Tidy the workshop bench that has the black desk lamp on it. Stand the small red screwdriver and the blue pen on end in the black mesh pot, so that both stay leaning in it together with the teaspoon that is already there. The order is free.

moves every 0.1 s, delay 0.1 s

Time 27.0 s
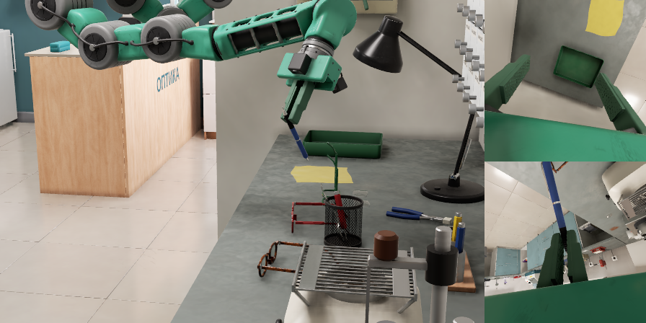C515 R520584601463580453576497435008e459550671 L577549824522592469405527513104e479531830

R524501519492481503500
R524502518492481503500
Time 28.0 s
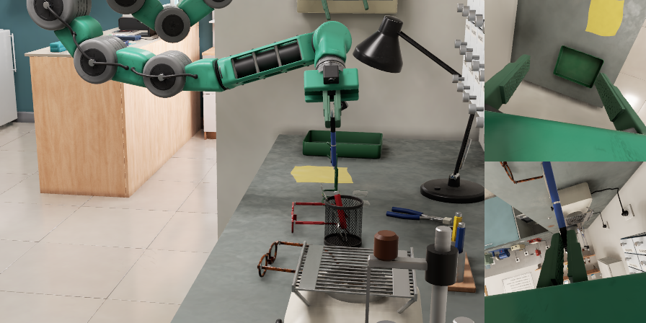C515 R544590619498558419600494493008e455572689 L577549824522592469405527513104e479531830

R519525513490485498500
R513520509492489498500
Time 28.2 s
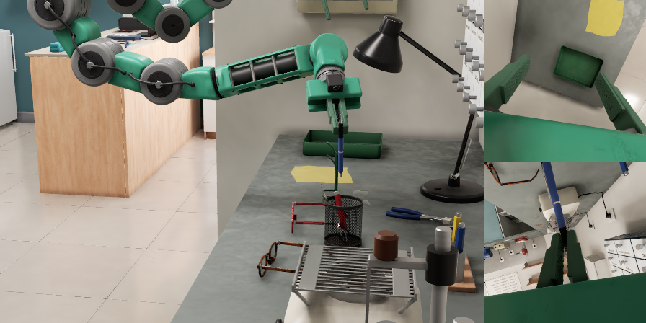C515 R549595622508552415600494505008e453577692 L577548824522592469405527513104e479531830

R508514505495493499500
R504506502
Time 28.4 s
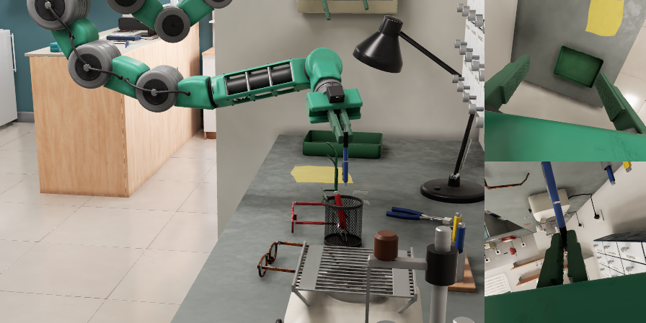C515 R552599624515547413599493514008e450581694 L577549824522592469404527513104e479531830

Re498511500
hold
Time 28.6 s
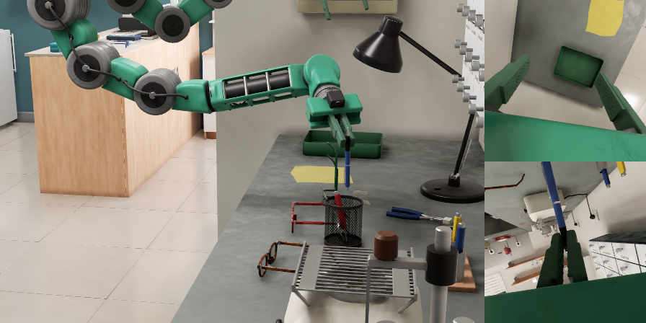C515 R553601625518545413598493516008e449583694 L577548824522592469405527513104e479531830

hold
R500500500500500500500
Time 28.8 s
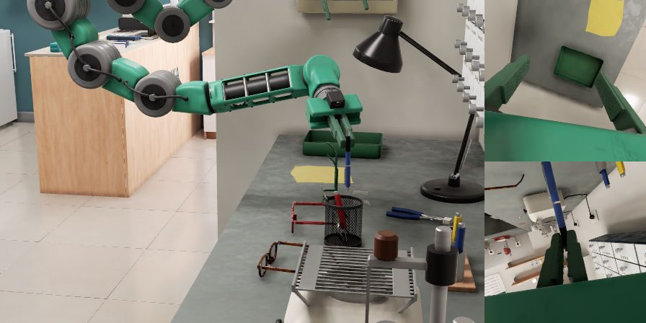C515 R553601625518545413598493517008e449584694 L577549824522592469405527513104e479531830

R500503500
R501507501
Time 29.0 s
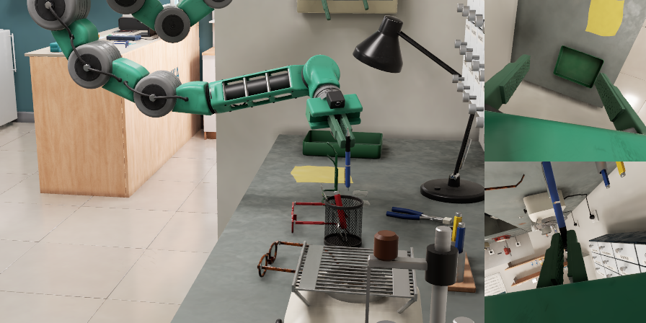C515 R553601625518545413598493517008e449584694 L577549824522592469405527513104e479531830

R501517501
R502527500
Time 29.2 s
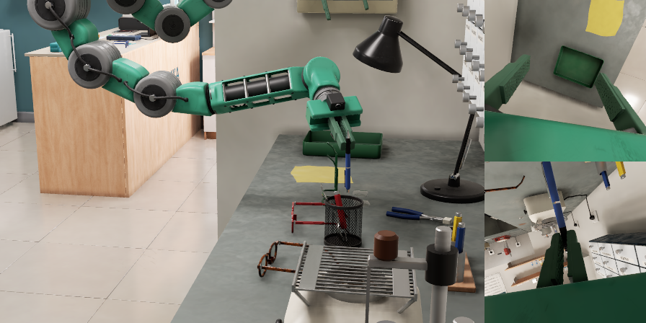C515 R553603625518545413598493517008e449584694 L577549824522592469405527513104e479531830

R501537499
R501541498
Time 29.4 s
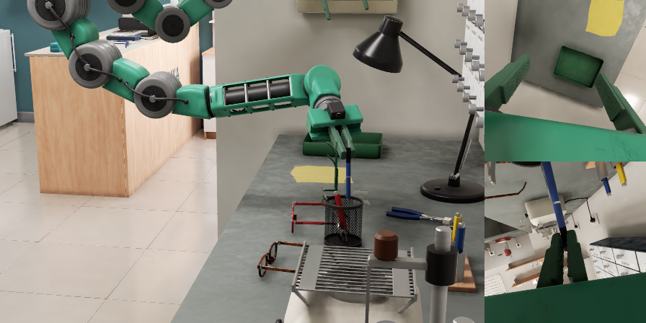C515 R554609625518545413598493516008e449585694 L577549824522592469405527513104e479531830

R500541498
R500538498
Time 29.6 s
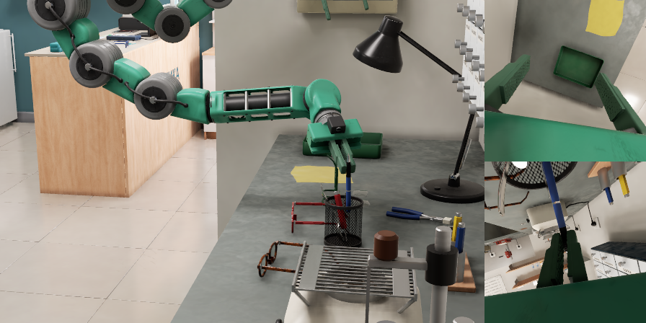C515 R554617624518545413598493516008e449585694 L577548824522592469405527513104e479531830

R500529499
R500522500
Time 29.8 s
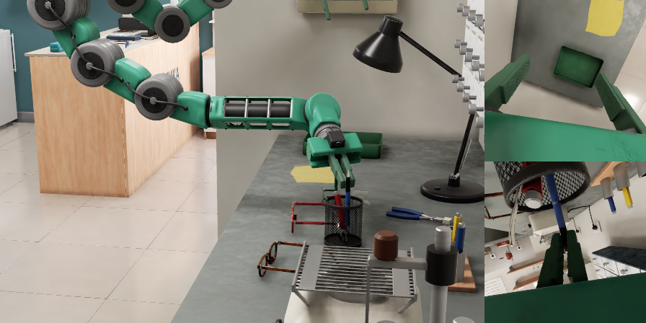C515 R554624624518545413598493516008e449586694 L577549824522592469405527513104e479531830

R500516500
R501511499
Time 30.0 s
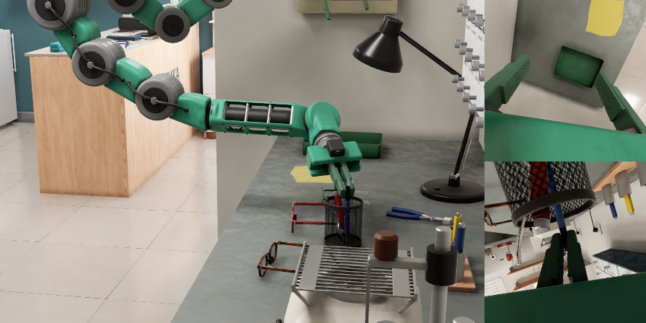C515 R554628624518545413598493517008e450586694 L577549824522592469405527513104e479531830

R501507499
R500504500
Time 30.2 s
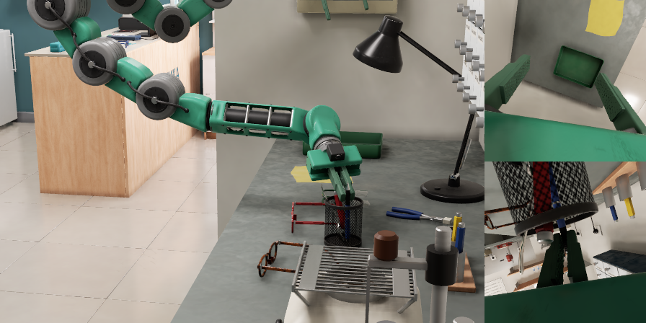C515 R554630624518545413598493517008e450585693 L577549824522592469405527513104e479531830

hold
hold
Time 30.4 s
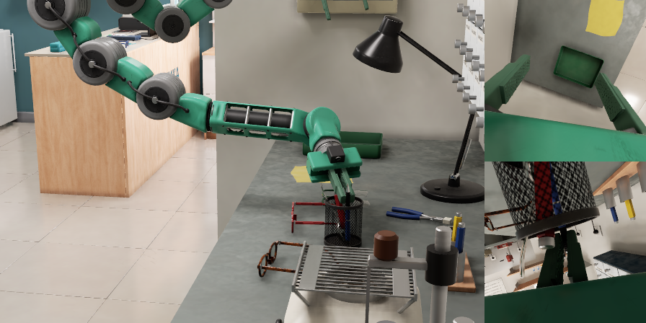C515 R554631624518545413598493517008e450585693 L577549824522592469405527513104e479531830

hold
R500500500500500500510
R500500500500500500509
hold
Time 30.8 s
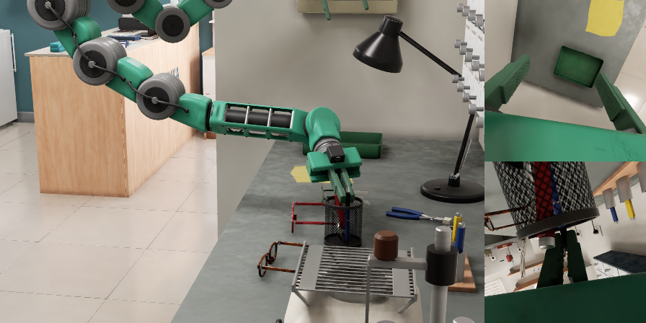C515 R554630624518545413598493517008e450585693 L577548824522592469405527513104e479531830

hold
hold
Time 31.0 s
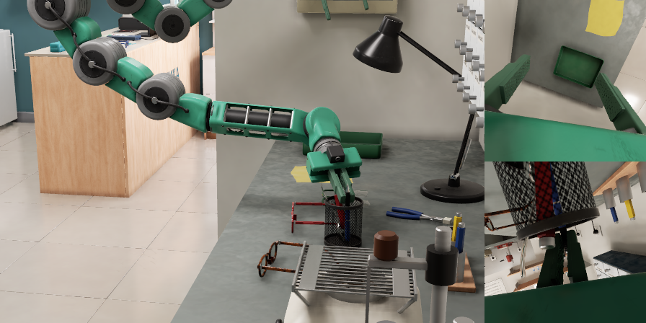C515 R554630624518545413598493517010e450585693 L577548824522592469405527513104e479531830

hold
R500499500
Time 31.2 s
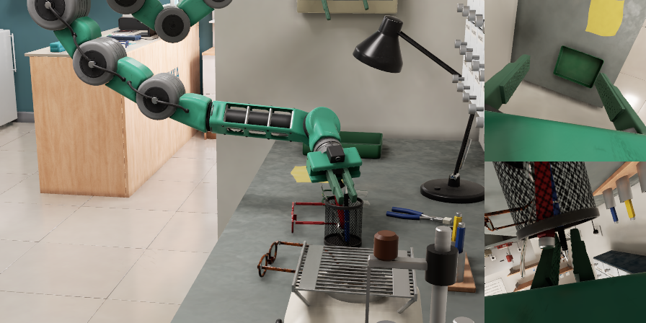C515 R554630624518545413598493517017e450585693 L577548824522592469405527513104e479531830

R499496504
R498491509
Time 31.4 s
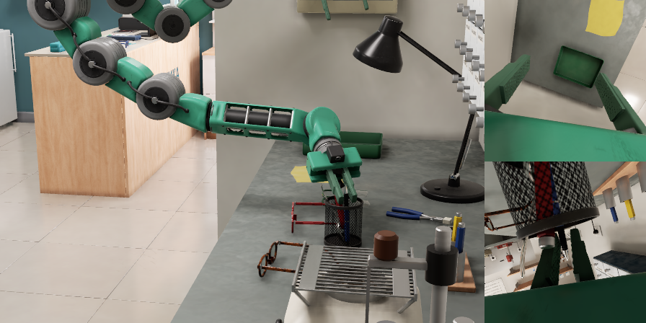C515 R554630624518545413598493517017e450585693 L577548824522592469405527513104e479531830

R496483518501500500500
R495476525503500501540
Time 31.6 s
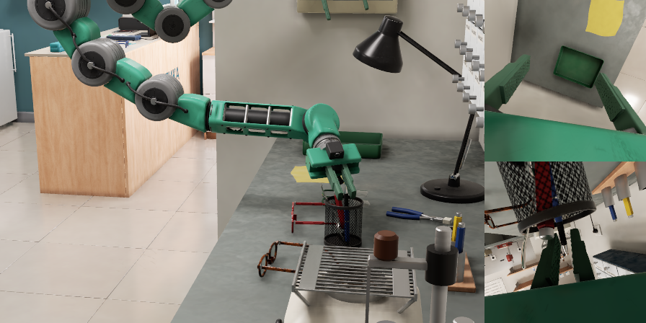C515 R553628626518545413598493517017e449586694 L577548824522592469405527513104e479531830

R494467533509500503540
R493462539515499505540
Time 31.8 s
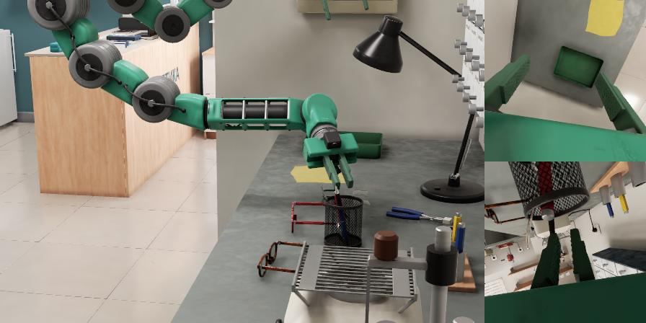C515 R552623631518548414598493517017e447588696 L577549824522592469405527513104e479531830

R493458541519499506540
R493457541521500506540
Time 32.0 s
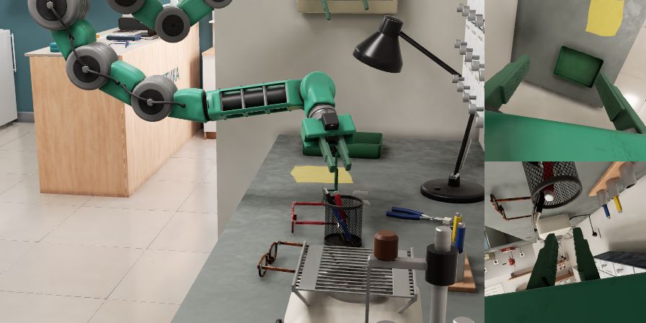C515 R551615639517558420598494517028e446587698 L577548824522592468405527513104e479531830

R493456540521500507540
R493454540521500507540
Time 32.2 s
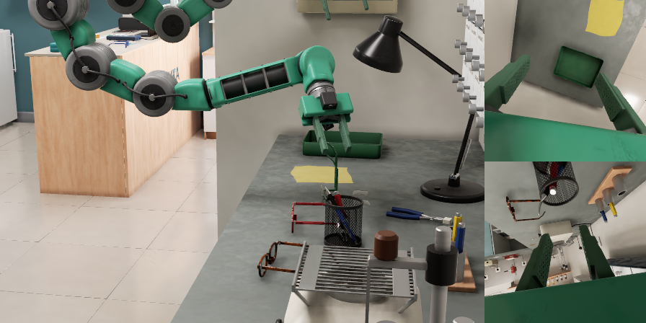C515 R549607647515569429599496516046e447585699 L577549824522592469405527513104e479531830

R493457538520499507540
R495461534518500506540
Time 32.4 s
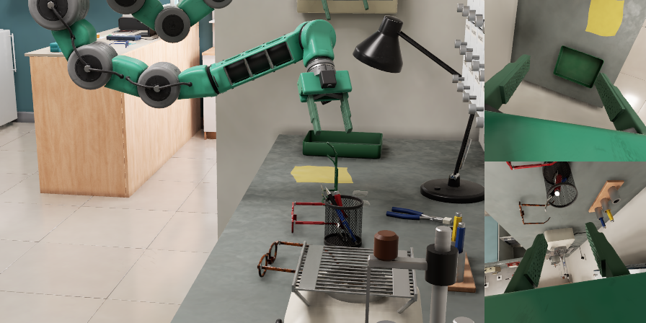C515 R548598655512578439599498517064e450580699 L577548824522592469405527513104e479531830

R496470526514500504536
R497479517510500503500
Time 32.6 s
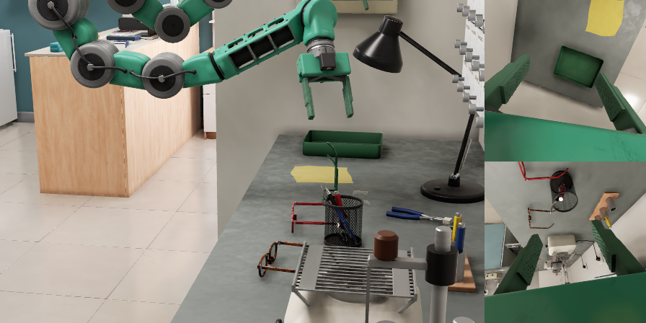C515 R547591661510585448599499517082e453574699 L577549824522592469405527513104e479531830

R498491509
R499496503
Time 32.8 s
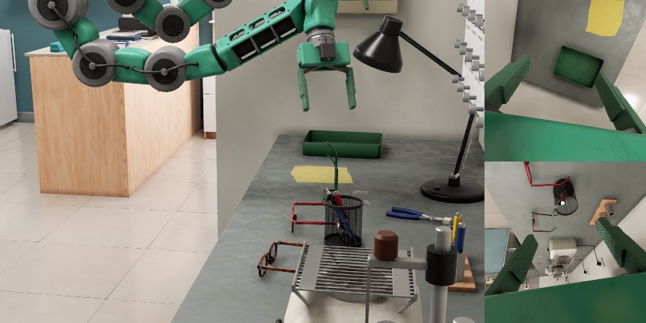C515 R546587664509588453598500517100e454570699 L577549824522592469405527513104e479531830

Re506507499
Re505507499
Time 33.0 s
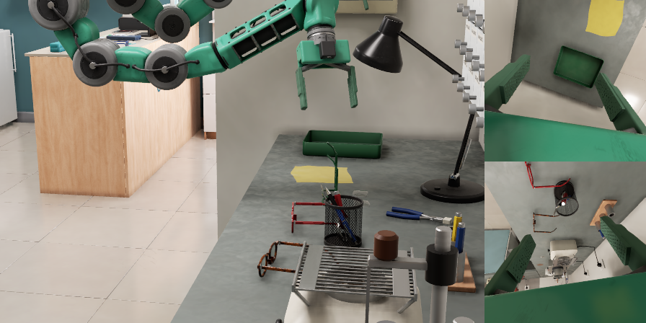C515 R546587665508588453599500517104e455569699 L577548824522592469405527513104e479531830

Re505506499
Re504505499
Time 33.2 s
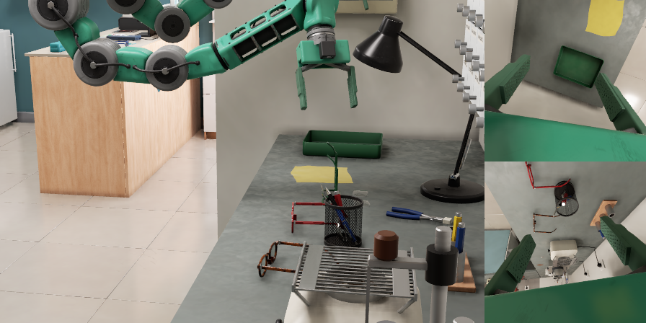C515 R546587665508588454599500517104e455569699 L577549824522592469405527513104e479531830

hold
Re503502499
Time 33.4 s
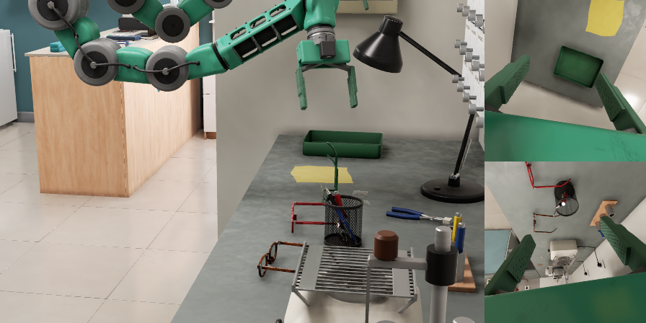C515 R546587665508588453599500517104e455570699 L577548824522592469405527513104e479531830

Re503502499
Re503502499
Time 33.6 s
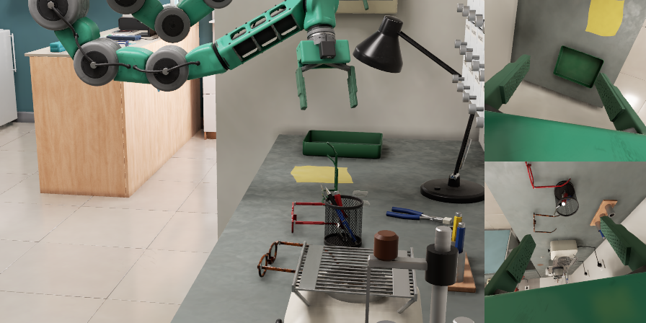C515 R546587665508588453599500517104e455569699 L577549824522592469405527513104e479531830

Re503503499
Re503503499
